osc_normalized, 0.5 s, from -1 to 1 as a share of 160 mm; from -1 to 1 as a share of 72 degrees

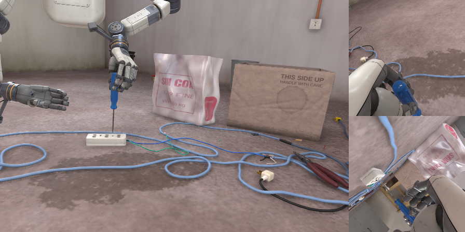R 391 -26 122, 74 67 3, -64 72 -28, 50, tips 15 14 124, 21 79 125, 4 79 125, -12 80 122, -27 82 109. L 436 162 198, 23 -27 -94, -87 -49 -7, 11, tips 14 -34 123, 20 -59 126, 4 -61 124, -13 -52 122, -28 -55 109. Camera 1246 157 329, -93 25 -26, 24 97 7

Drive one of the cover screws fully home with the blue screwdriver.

[0.000, 0.000, 0.000, 0.000, 0.000, 0.000, -0.04, 0.000, 0.000, 0.000, 0.000, 0.000, 0.000, 0.000, 0.000, 0.000, 0.000, 0.000, 0.000, 0.000, 0.000, 0.000, -0.012, 0.012, -0.009, 0.006, -0.003, 0.764, 0.99, 0.000, 0.000, 0.000, 0.000, 0.000, 0.000, 0.000, 0.000, 0.000, 0.000, 0.000, 0.000, 0.000, 0.000, 0.000]
